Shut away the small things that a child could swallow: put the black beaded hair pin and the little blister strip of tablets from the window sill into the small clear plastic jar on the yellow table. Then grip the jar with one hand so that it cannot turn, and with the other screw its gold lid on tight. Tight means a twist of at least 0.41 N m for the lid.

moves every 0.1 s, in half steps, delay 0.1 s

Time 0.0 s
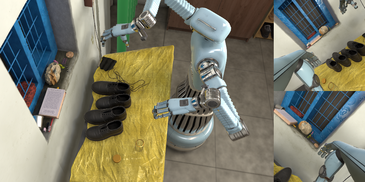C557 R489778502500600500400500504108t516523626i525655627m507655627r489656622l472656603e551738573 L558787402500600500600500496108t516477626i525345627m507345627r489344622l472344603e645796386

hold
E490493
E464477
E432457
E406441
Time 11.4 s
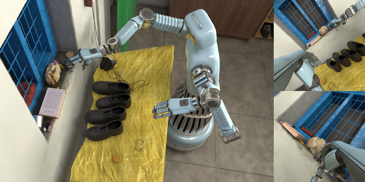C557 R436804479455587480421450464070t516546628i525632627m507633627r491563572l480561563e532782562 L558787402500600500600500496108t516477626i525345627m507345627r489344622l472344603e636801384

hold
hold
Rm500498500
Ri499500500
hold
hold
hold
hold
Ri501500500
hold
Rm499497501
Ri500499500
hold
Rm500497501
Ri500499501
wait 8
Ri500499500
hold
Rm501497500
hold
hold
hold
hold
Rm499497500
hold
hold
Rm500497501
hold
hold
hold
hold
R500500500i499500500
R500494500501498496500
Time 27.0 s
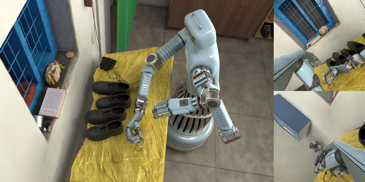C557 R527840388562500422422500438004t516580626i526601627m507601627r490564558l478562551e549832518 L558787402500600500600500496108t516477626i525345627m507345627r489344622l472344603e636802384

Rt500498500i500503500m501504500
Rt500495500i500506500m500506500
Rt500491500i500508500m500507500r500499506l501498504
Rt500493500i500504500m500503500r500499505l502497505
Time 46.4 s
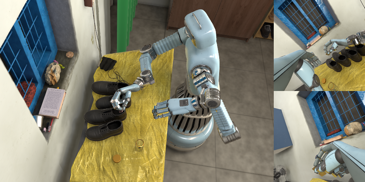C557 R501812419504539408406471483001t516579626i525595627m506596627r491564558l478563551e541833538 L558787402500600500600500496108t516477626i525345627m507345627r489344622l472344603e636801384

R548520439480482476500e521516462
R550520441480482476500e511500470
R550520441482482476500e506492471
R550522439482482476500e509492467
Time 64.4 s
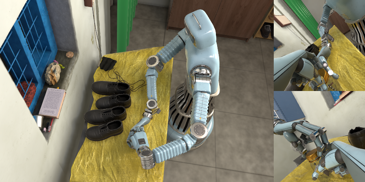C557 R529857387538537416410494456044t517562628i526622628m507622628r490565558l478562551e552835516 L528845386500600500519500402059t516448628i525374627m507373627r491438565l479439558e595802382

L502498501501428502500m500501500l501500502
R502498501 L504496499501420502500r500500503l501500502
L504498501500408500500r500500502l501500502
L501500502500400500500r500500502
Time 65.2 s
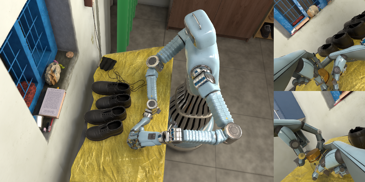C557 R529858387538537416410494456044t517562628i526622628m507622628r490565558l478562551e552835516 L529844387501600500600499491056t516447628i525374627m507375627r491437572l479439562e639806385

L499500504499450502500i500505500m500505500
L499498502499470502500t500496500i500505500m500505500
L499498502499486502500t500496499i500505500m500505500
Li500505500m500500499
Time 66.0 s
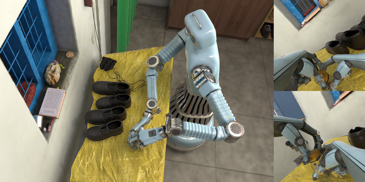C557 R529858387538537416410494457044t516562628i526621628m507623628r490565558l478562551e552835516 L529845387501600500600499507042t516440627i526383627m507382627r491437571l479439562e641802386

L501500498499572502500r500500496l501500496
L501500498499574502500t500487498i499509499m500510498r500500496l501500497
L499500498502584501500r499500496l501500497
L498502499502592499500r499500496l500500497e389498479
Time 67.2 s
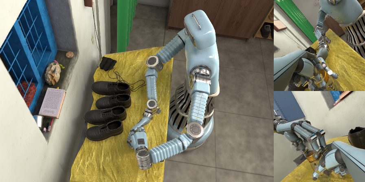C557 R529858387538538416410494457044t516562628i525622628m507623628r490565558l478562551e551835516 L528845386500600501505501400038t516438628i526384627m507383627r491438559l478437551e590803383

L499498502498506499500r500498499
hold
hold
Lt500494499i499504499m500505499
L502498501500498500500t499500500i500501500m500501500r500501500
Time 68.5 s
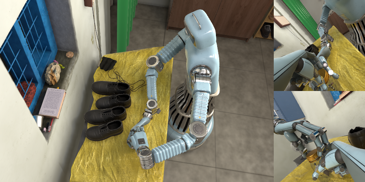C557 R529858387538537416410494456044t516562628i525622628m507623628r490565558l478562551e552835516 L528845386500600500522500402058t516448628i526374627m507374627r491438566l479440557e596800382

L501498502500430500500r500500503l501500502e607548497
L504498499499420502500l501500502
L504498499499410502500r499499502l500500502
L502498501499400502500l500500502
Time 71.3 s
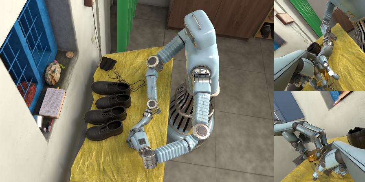C557 R529858387537538415409494458044t516561628i525622628m507623628r490565558l478562551e551835516 L528845386500600500523500403037t520436628i525384627m505383627r491438560l479439552e596803382

Lt495479495r499498499
hold
Lt497488498i499509499m501509498
Lt500498500i499501500m500502500r500501500l500501500
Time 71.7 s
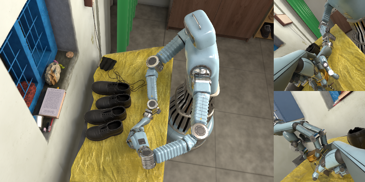C557 R529858387537538415409494458044t516561628i525622628m507622628r490565558l478562551e551835516 L528845386500600500522500402036t520436627i526384627m505383628r490436558l478437551e596803382

Lt500502501i499498500m500499500
Lt500504501i500496500m500496500
Lt498508501i500492500m500492500r500500502l501500501
Lt496515500i500486499m501486499r501503505l501499504
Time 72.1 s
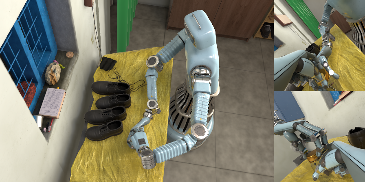C557 R529858387538538415410494457044t515562628i525622628m507623628r490565558l478562551e551835516 L528845386500600500521500402043t521440628i526380628m505380628r490437558l478438551e595803382

L502498501t495515499i500489499m501490499r500500508l501500505
Lt497508500i500495500r500500505l502503506
Lt498501499m501500500r499500504l502502506
Lr500500503l501501505
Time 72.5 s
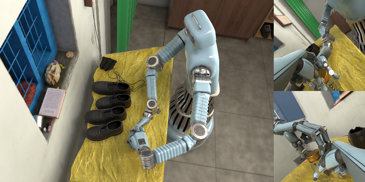C557 R529858387538537416410494456044t515562628i525621628m507623628r490565558l478562551e551835516 L528845386500600500520500402069t517454628i526369627m506369627r491438566l479439557e595803382

Ll501499504
Lr500500503l501500502
Rt501510499i499490499m500489498 Lt500501500r500500503l501500502
Rt500502500i500498500m500498500
Rt500498500i500502500m500502500 Lr499499502
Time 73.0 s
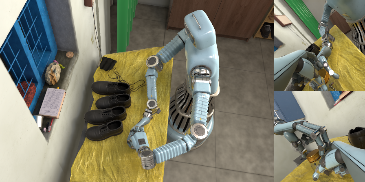C557 R529858387538537416410494457045t515561628i525622628m507623628r490565558l478562551e551835516 L528845386500600500520500402065t516451628i526369628m506370627r491438570l480440562e595803382

Rt500496500i500504500m500504500 Lt500501500
Rt500490501i500507500m500507500r500499502l500500502
Rt500485500i500511499m500511499r500500502
Rt501487500i500508499m500507499r500499508l502498507
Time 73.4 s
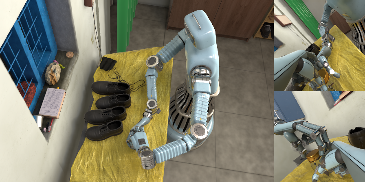C557 R529858387538537416410494457058t515554628i526628628m507629629r490564559l478562552e551835516 L528845386500600500520500402066t516452628i526369628m506370627r490437572l479440563e595803382

Rt501494499i500503499m500502499r500499506l503497506
Ri500499500m500498500r501497506l501499507
Rm500498500r501498505l501500505
Rr501499504l500501503 L499494502
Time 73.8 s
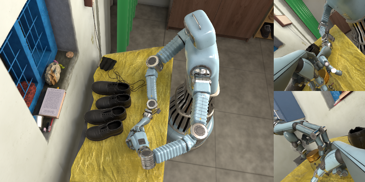C557 R529858387538537416410494457071t516546628i526633627m507633628r491562566l479560559e551835516 L528845386500600500520500402066t516452628i526369628m506370627r490437572l479440563e595803382

Rr500500503l501501502 L499484502
R499498502r499501502l501500501 L500470500
R499496504r499501502l501500501 L503456497
R497492510 L503440490e491464502
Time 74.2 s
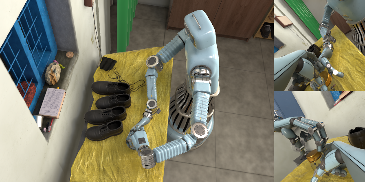C557 R529857387538537416410494457070t516546628i526632627m507633628r491562570l479561562e551835516 L528840386500600500520500402066t516452628i526369628m506370627r490437572l479440563e595802382

R492482523r500501501 L506428479
R484472535r500501501 L507426475
R477466543e465472544 L506442479
R476462549e461466549 L504462487
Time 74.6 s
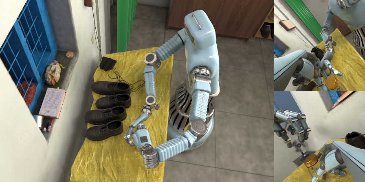C557 R526853393538537415410494457070t516546628i526632627m507633628r491563571l479561563e547833521 L529826381499600500521500402066t516452628i526369628m506370627r490437572l479440563e592795383

R476460549e465468550 L502482494
R479464546e471472546
R484472535e478476535
R490482522
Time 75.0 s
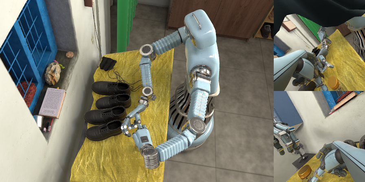C557 R521845403538537415410494457070t516546628i526632627m507633628r491563571l479561563e540826531 L529822380500600500520500402066t516452628i526369628m506370627r490437572l479440563e589792384

R495492511
R499496504
hold
hold
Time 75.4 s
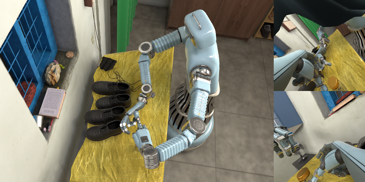C557 R520844405538537416410494457070t516546628i526632627m507633628r491563571l479561563e538824535 L529822380500600500520500402066t516452628i526369628m506370627r490437572l479440563e589793384

hold
hold
hold
hold
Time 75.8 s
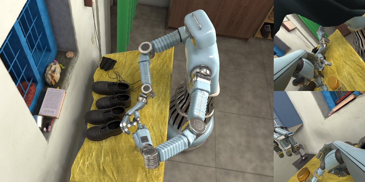C557 R520844405538537416410494457070t516546628i526632627m507633628r491563571l479561563e538824535 L529822380500600500520500402066t516452628i526369628m506370627r490437572l479440563e589793384

hold
hold
hold
hold
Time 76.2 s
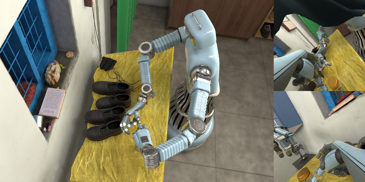C557 R520844405538537416410494457070t516546628i526632627m507633628r491563571l479561563e538824535 L529822380500600500520500402066t516452628i526369628m506370627r490437572l479440563e589793384

done
